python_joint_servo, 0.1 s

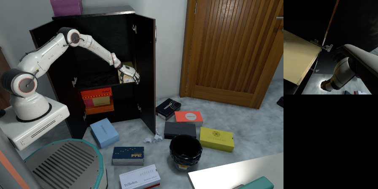R joints 0 63 70 134 -29 -72, 853 -49 550, 13 16 -98, 62 -78 -4, 110, tips 22 3 177, 31 138 176, 7 131 178, -17 131 172, -39 133 153. Torso joints 348. Base. Camera -239 -872 1315, 70 45 -56, 51 -86 -5
arm.servo_j([0.000, 1.103, 1.227, 2.339, -0.506, -1.257])
arm.gripper.move(0.110)
arm.move_thumb(0.022, 0.003, 0.177)
arm.move_index(0.031, 0.138, 0.176)
arm.move_middle(0.007, 0.131, 0.178)
arm.move_ring(-0.017, 0.131, 0.172)
arm.move_little(-0.039, 0.133, 0.153)
torso.move(0.348)
base.move(0.000, 0.000, 0.000)

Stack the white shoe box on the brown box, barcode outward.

arm.servo_j([0.027, 1.045, 1.321, 2.289, -0.469, -1.239])
arm.gripper.move(0.107)
arm.move_index(0.029, 0.131, 0.178)
arm.move_middle(0.006, 0.130, 0.178)
